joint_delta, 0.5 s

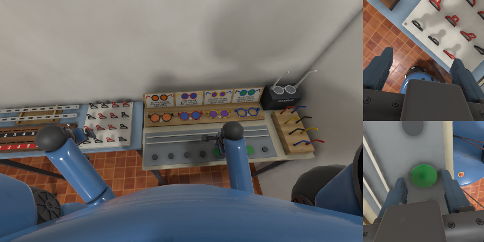R joints -3 -16 124 0 -108 92, 331 -204 37, 0 0 -100, -100 -1 0, 57. L joints 33 -8 137 0 -106 -1, 369 399 155, 32 20 -93, 53 -85 0, 94. Torso joints 700. Base. Camera 95 -4 801, 47 -3 -88, -6 -100 0

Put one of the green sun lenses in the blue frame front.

R500495476500529500500 B500500500
